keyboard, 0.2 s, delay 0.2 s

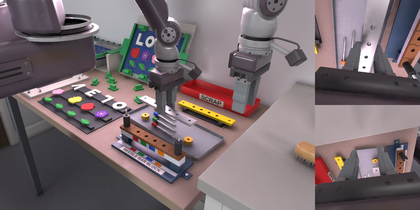R 201 278 522, -1 100 0, -66 -1 -75, 41. L 27 373 668, -1 100 -1, -72 -1 -70, 31. Base. Camera 1239, 0 48 88, 100 -1 0

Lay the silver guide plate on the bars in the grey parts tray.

L> f14 x9
